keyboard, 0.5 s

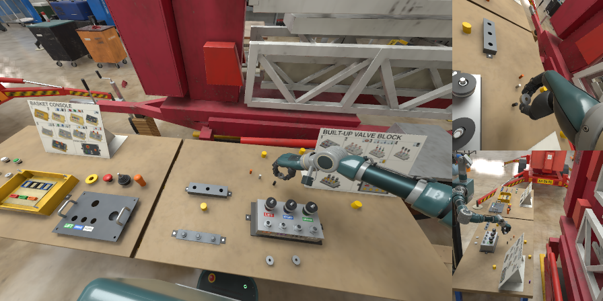R 234 561 345, 1 100 1, -73 0 69, 20, tips 15 28 124, 24 62 126, 7 63 126, -10 42 56, -22 42 51. Base. Camera 698, 0 76 65, 100 0 0

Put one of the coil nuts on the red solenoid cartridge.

> a34 r32 s66 q38 x15
